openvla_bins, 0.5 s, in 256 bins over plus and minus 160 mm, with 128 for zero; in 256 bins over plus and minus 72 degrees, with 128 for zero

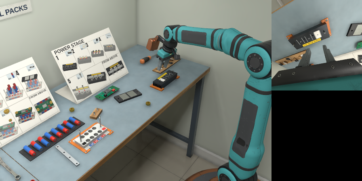R 150 -134 1554, -19 71 68, -74 35 -58, 42. Camera 850, -1 -84 -55

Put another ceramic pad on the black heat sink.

129 85 167 123 177 157 97
